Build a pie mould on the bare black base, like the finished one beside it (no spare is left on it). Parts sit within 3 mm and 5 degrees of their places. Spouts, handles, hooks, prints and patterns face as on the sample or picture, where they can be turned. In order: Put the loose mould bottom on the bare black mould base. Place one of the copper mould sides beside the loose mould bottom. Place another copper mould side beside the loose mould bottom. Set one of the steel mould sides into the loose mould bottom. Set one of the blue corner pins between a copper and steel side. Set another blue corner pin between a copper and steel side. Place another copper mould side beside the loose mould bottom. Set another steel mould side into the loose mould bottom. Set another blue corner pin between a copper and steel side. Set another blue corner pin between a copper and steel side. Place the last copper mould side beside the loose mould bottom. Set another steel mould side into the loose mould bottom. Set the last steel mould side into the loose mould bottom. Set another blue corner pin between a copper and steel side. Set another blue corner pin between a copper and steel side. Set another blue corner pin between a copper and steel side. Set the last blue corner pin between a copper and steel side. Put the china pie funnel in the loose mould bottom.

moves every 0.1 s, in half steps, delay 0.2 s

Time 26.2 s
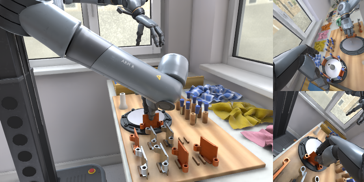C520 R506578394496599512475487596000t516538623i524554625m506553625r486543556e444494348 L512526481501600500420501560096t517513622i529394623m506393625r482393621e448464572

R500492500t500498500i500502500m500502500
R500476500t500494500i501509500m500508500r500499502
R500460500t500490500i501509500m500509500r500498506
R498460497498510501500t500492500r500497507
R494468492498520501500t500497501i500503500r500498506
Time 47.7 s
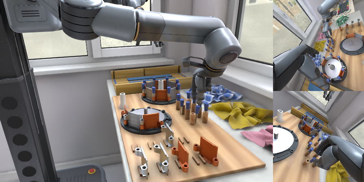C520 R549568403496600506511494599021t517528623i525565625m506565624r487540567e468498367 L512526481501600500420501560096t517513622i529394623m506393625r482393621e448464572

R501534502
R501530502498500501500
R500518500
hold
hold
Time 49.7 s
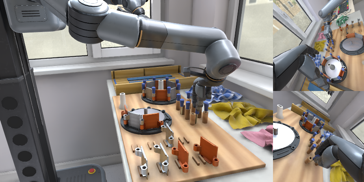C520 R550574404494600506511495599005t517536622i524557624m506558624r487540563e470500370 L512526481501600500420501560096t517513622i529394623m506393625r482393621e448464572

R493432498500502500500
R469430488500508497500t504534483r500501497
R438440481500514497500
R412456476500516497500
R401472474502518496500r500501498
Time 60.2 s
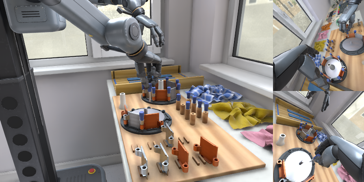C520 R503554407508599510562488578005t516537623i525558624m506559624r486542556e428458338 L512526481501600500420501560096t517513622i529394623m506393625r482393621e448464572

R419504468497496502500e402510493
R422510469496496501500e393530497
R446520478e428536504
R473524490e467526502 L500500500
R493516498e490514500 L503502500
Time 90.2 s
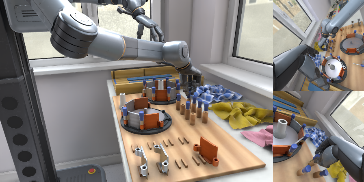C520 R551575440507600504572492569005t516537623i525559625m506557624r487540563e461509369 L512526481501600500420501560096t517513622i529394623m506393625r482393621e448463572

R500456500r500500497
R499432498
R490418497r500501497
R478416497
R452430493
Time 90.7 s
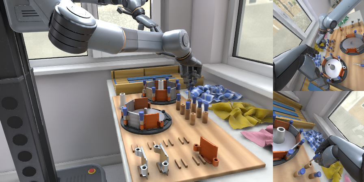C520 R550561440507600504572492569005t516537623i525559625m506557624r487540559e461504364 L512526481501600500420501560096t517513622i529394623m506393625r482393621e448463572

R423460488501500502500r500501499
R404486485e439476446
R396496485
R396500485502500499500r500501499
R396504485
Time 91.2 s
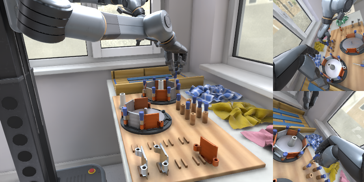C520 R529551437507600505572492569005t516537623i525559625m506557624r487542557e448497352 L512526481501600500420501560096t517513622i529394623m506393625r482393621e448463572

R396504485501498502500
R398502484
R398508484501500502500
R402514486
R424522489
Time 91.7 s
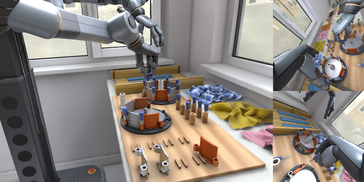C520 R499552432507600507572490569005t516537623i525559625m506557624r486543557e427490342 L512526481501600500420501560096t517513622i529394623m506393625r482393621e448463572

R455532494
R482528499
R496514498501500502500
hold
R500502500
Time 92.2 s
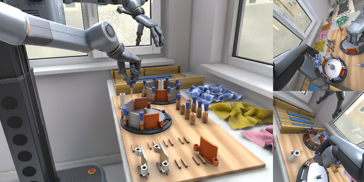C520 R490557431507599507572490569005t516537623i525559625m506557624r486543556e416491342 L512526481501600500420501560096t517513622i529394623m506393625r482393621e448463572

hold
hold
R502500499
R506504498
R506508498500500503500
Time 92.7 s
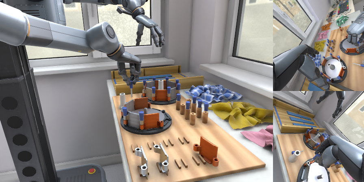C520 R490558431507600507572490569005t516537623i525559625m506557624r486543556e416491342 L512526481501600500420501560096t517513622i529394623m506393625r482393621e448463572

R504510499
R503510500
R500510500
R497512500
R498512501
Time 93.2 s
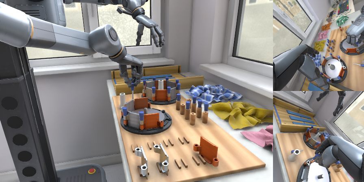C520 R491560431506600507572491569005t516537623i525559625m506557624r486543556e417492342 L512526481501600500420501560096t517513622i529394623m506393625r482393621e448463572

R500510500
R500510500t507535482i498478490m500483491
R500512500
R500510500
R500510500
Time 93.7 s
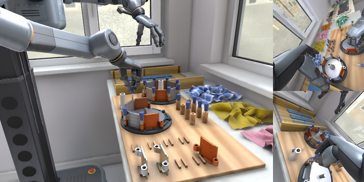C520 R491564431506600507572491569005t516537623i525559625m506556624r486543556e417495343 L512526481501600500420501560096t517513622i529394623m506393625r482393621e448463572

R500510500
R500510500
R500512500
R500512500
R500510500
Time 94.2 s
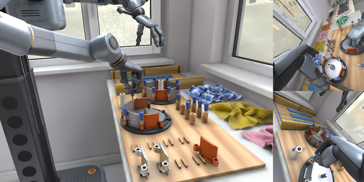C520 R491567431505600507572491569005t516536623i525559625m506556624r486543556e416496344 L512526481501600500420501560096t517513622i529394623m506393625r482393621e448463572

R500510500
R500510500
R500510500
R500512500
R500512500
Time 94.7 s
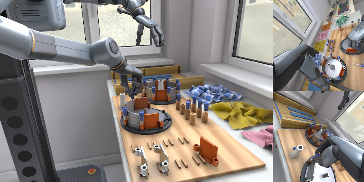C520 R491570431506600507572491569005t516536623i525559625m506556624r486543556e416498345 L512526481501600500420501560096t517513622i529394623m506393625r482393621e448463572

R500510500
R498510501
hold
hold
hold
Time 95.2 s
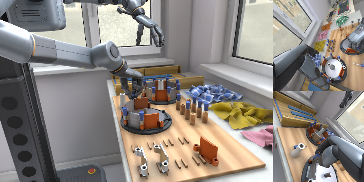C520 R491572431506600507572491569005t516536623i525559625m506556624r486543556e415500346 L512526481501600500420501560096t517513622i529394623m506393625r482393621e448463572

R500500497t507532485i498480491m500485492
Rt503515495i499491497m500493497
Rt499500500i500501500m500501500
R500498500t499499500
R500496500t500499500i500502500m500502500
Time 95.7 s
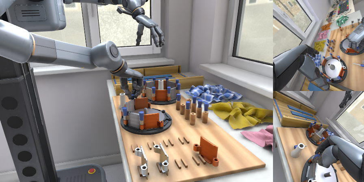C520 R491572431506600507572491569007t517535623i525560625m506557624r486543556e415500346 L512526481501600500420501560096t517513622i529394623m506393625r482393621e448463572

R500492500t500499500i500502500m500502500
R500478500t500497500i500503500m500504500
R507464500t500493500i501506500m500508500r500499504
R539460488i500504500m500506500r500498506
R573466478497502500500t501496500i500502500r500498508
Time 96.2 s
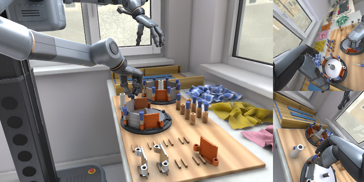C520 R492567430506600507572491569016t516531623i525564625m506562625r487542557e417497344 L512526481501600500420501560096t517513622i529394623m506393625r482393621e448463572

R594478472497504500500t501499500
R600490470496504501500r500500504
R602496469496504501500i500499500
R602498469497504500500
R599498468497504500500r500500501
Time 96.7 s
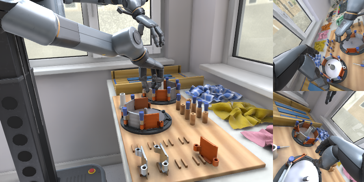C520 R515563423505600504574494567022t517527623i525566625m506566625r487540566e434491344 L512526481501600500420501560096t517513622i529394623m506393625r482393621e448463572

R597498470496504498500
R599498468496504498500
R602500469494504499500
R597504470
R591510472497504500500
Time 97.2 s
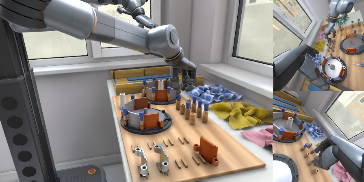C520 R546563413505600500577496564022t517527624i525566625m506566625r487540567e451491350 L512526481501600500420501560096t517513622i529394623m506393625r482393621e448463572

R567520480497504500500
R540524487
R517518492
R503506498499500498500
hold
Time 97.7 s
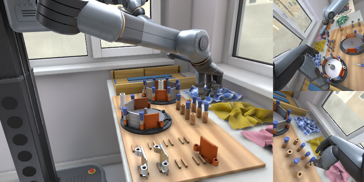C520 R559568409505600498578497563022t517527624i525566625m506566625r487540567e461495358 L512526481501600500420501560096t517513622i529394623m506393625r482393621e448463572

hold
R498514501
R500530500
R500536500
R500530500
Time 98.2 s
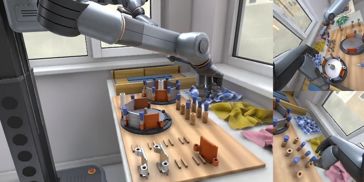C520 R559571409505600498578497563022t517527624i525566625m506566625r487540567e461497359 L512526481501600500420501560096t517513622i529394623m506393625r482393621e448463572

R500518500
hold
hold
hold
Rt500505500i499493500m500495500
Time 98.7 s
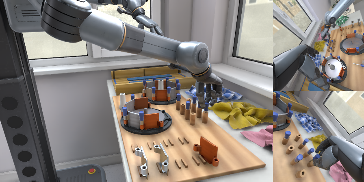C520 R559575409505600498578497563022t517527624i525566625m506566625r487540567e461499361 L512526481501600500420501560096t517513622i529394623m506393625r482393621e448463572

hold
Ri499493499m500495500
Rt500504500i499493499m500495500
Rt500499500i500498499m500495500
Rm500495500
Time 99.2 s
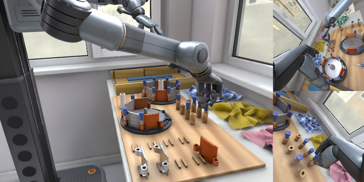C520 R559575409505600498578497563011t517531624i525559625m506560625r487540567e461499361 L512526481501600500420501560096t517513622i529394623m506393625r482393621e448463572

Rm500495500
Rt501508498i500497499m500497498
Rt502523493i499490497m500492496r500500498
Rt504533486i499485494m500487492r500500497
R500492500t503530487i499485494
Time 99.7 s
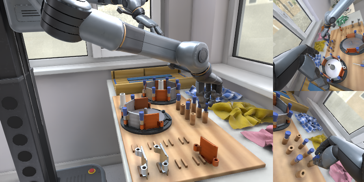C520 R559575409505600498578497563008t517532623i524557624m506556624r487540566e461499361 L512526481501600500420501560096t517513622i529394623m506393625r482393621e448463572

R498476501t503526489m500487493r500500497
R500452500r500500497
R500426500
R488416501r500500497
R468416504501496502500
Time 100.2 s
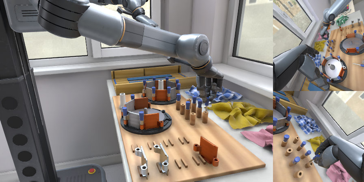C520 R559563409506600498578497563006t517534623i524557624m506556624r487540561e460494357 L512526481501600500420501560096t517513622i529394623m506393625r482393621e448463572

R439436506501492502500t503527488i499483493r500500497
R410464507503488500500t504531486i498482492m500485492r500501497
R394490509504486502500t505534483i498480491m500483490
R390498510504486502500t505535482i498479490e446436461
R392500509506486501500r500501499
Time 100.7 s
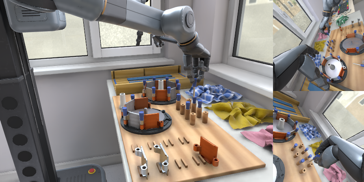C520 R541551410505600500572496569005t517535623i524557624m506556624r487541557e449481346 L512526481501600500420501560096t517513622i529394623m506393625r482393621e448463572

R390504510506486501500m500482489
R390504510503486500500
R392502509503486500500
R404502509504488502500e477420500
R426502508504490502500e485442504
